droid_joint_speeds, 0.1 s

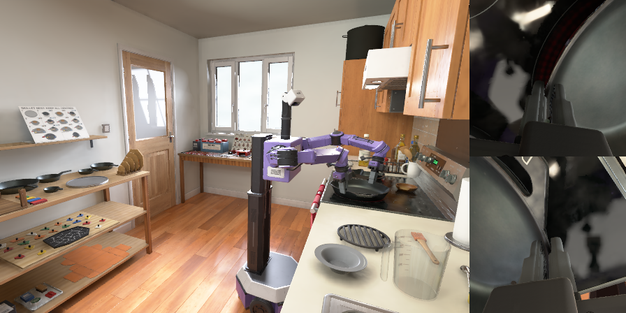R joints 117 67 69 126 -54 -83 111, 434 -184 142, 14 25 -96, -47 -84 -29, 9. L joints 105 22 72 69 -26 -97 42, 575 71 141, -14 -25 -96, -46 -84 28, 9. Torso joints 706. Base. Camera 490 -1620 574, -44 88 -19, 89 45 0

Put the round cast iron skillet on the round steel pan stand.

[0.24, -0.06, 0.07, -0.01, 0.30, -0.20, 0.13, 1.00, 0.19, 0.07, 0.01, 0.07, 0.17, -0.17, 0.11, 1.00, 0.002, 0.000, 0.000, 0.00]
